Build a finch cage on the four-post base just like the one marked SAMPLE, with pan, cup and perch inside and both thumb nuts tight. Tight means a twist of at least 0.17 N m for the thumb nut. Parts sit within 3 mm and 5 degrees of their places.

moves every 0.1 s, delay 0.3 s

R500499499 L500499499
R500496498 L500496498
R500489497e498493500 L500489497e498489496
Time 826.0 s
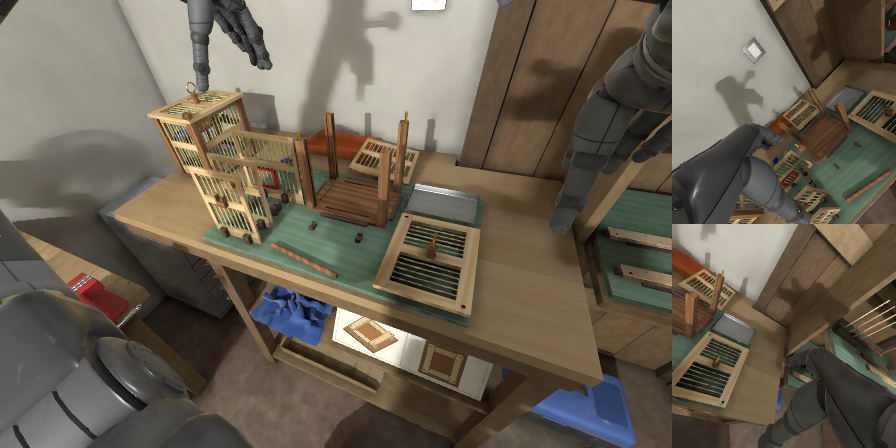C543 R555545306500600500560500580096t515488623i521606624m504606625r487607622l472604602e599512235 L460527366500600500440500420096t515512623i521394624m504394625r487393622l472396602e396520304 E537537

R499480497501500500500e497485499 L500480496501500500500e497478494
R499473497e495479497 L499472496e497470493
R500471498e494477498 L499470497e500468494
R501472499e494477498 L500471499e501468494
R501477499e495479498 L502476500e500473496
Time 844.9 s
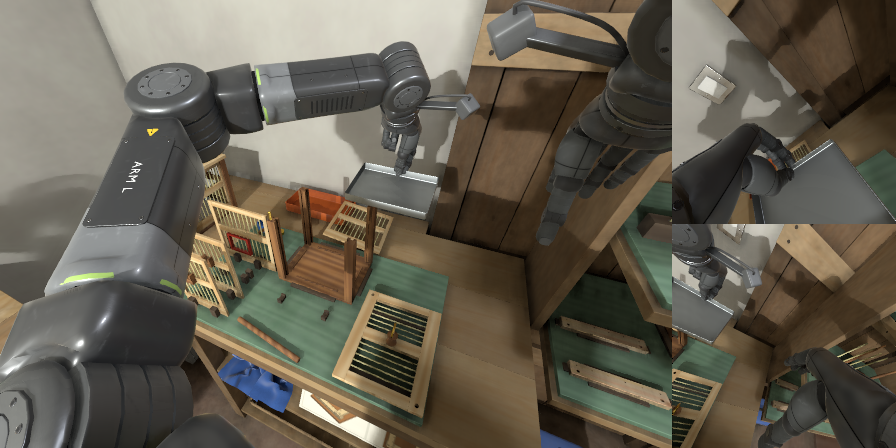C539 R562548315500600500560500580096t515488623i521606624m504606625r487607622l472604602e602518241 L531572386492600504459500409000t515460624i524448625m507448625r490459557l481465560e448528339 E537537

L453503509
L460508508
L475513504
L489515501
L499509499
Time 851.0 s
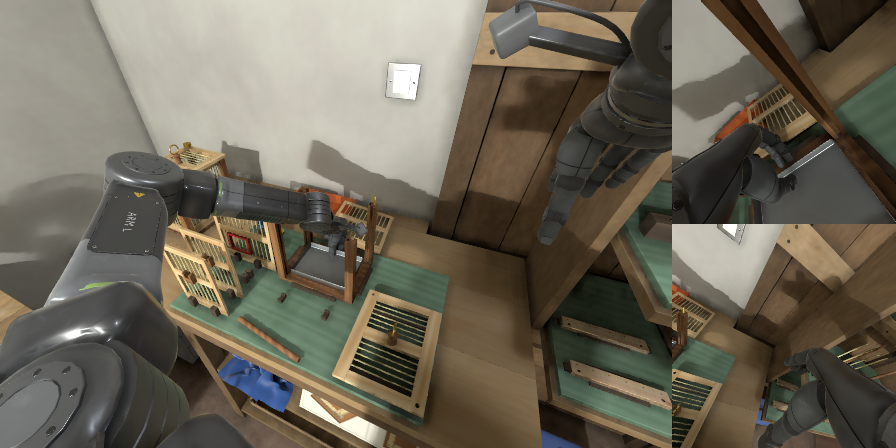C539 R562547315500600500560500580096t515488623i521606624m504606625r487607622l472604602e603518241 L497637394493600502461499408017t515469624i524438625m507438625r491460563l479463561e426555338 E537537

L500445499r500500502
L500444499r500500501e494485495
L501446498e497484496
L501448498e499485497
L501452499e499487497
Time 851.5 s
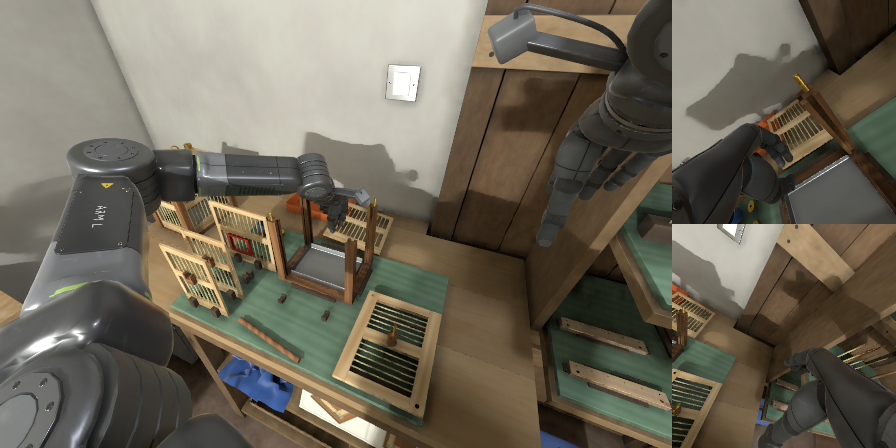C539 R562548315500600500560500580096t515488623i521606624m504606625r487607622l472604602e603518241 L498613394493600502461499408017t515469624i524438625m507437625r490460565l479462560e422548336 E537537

L500463499e501488498
L500475499e501493499
L500487499
hold
hold
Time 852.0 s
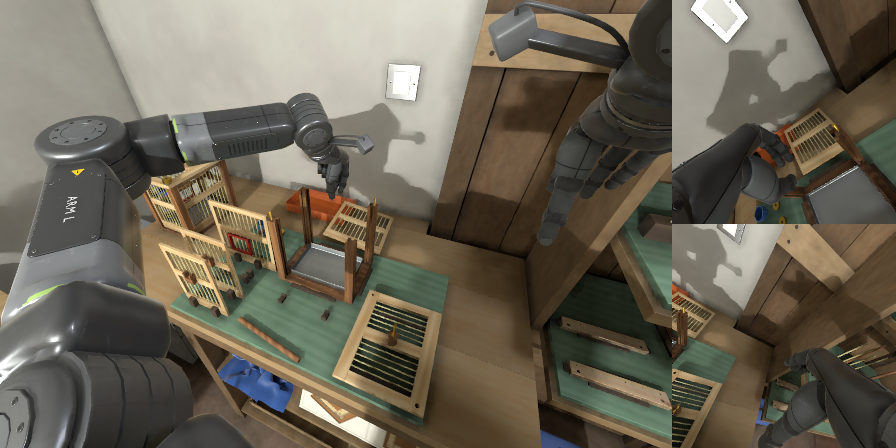C539 R562548315500600500560500580096t515488623i521606624m504606625r487607622l472604602e603518241 L498589394493600502461499408017t515469624i524438625m507437625r490460566l479461560e421540334 E537537

hold
L500498498t500501500i500498500m500501500
Lt499510502i499487503m499508494
Lt500525502i498472502m498518476
Lt500536500i495464499m499519459
Lt501533497i495471496m500509461
Lt500520496i494484496m501501479
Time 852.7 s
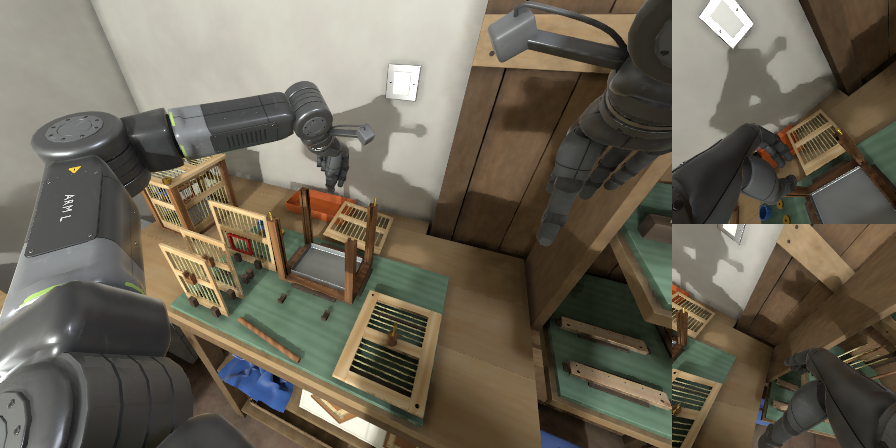C539 R562548315500600500560500580096t515488623i521606624m504606625r487607622l472604602e603518241 L498586394493600502461499408020t515471625i524434627m506440624r490460566l479461560e421540334 E537537

Lm501500493
Lm501499496
Lm500499496
L503503502t500490502i499505502m500499497
L506512508501500500500t500484502i499511502
